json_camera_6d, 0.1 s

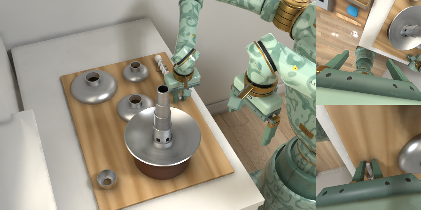R 76 -25 1397, -4 60 80, -94 24 -23, 22. L 217 43 955, 0 68 74, -52 -63 58, 110. Base. Camera 1045, 0 -68 -74
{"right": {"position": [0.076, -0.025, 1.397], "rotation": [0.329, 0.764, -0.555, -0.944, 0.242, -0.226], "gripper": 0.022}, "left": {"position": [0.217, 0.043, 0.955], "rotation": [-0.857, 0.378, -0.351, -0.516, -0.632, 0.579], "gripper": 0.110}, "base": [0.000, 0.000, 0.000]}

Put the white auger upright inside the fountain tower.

{"right": {"position": [0.076, -0.025, 1.397], "rotation": [0.329, 0.764, -0.555, -0.944, 0.242, -0.226], "gripper": 0.000}, "left": {"position": [0.217, 0.044, 0.955], "rotation": [-0.857, 0.377, -0.351, -0.515, -0.632, 0.578], "gripper": 0.110}, "base": [0.000, 0.000, 0.000]}
